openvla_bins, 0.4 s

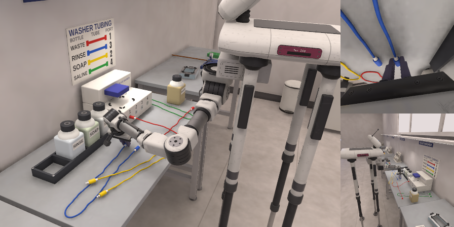R -217 147 1458, 14 58 81, -93 -20 31, 15. Base. Camera 823, 4 -89 -45

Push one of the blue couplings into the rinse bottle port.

122 97 105 105 143 146 1 128 128 128
